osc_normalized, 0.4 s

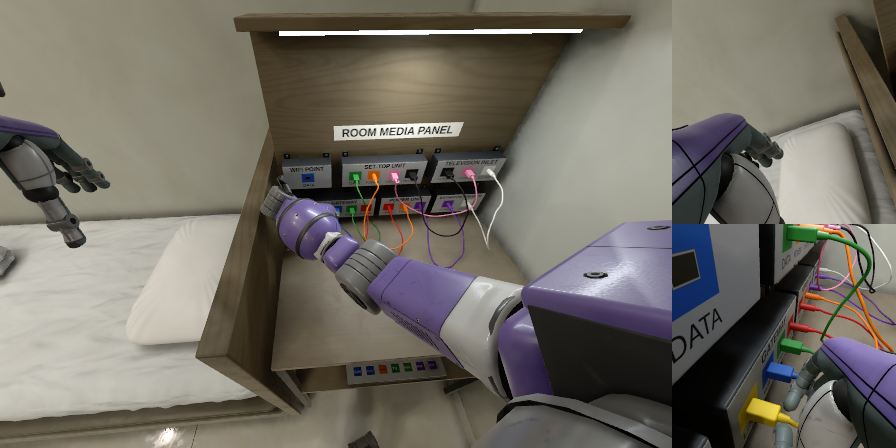R 620 -234 859, 46 -17 -87, -38 -92 -2, 5, tips 18 32 106, 18 62 108, 6 42 72, -10 40 66. L 468 152 1187, 0 0 -100, -100 0 0, 96, tips 15 12 123, 21 -106 124, 4 -106 125, -13 -107 122. Base. Head -27 46. Camera 130 -36 1377, 62 -31 -72, -45 -89 0

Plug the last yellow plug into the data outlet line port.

[-0.005, 0.004, 0.074, 0.000, 0.000, 0.000, 0.85, -0.007, 0.001, 0.002, 0.001, -0.006, -0.005, 0.000, 0.006, 0.011, 0.000, 0.000, 0.000, 0.000, 0.000, 0.000, 0.000, 0.000, 0.000, -1.00, 0.000, 0.000, 0.000, 0.000, 0.000, 0.000, 0.000, 0.000, 0.000, 0.000, 0.000, 0.000, 0.000, 0.000, 0.000, 0.000, 0.000]
